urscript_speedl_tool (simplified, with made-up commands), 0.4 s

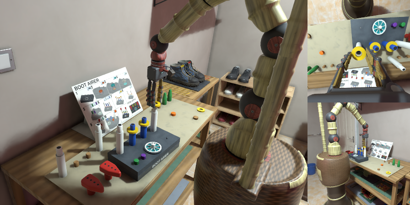R 38 507 1014, 0 100 -1, -62 -1 -78, 50. Camera 741, 3 45 89, 100 -6 0

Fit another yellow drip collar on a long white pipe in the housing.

speedl(in_tool([-0.002, 0.001, 0.024, 0.00, 0.00, 0.00]), a=5)
rq_move(178)
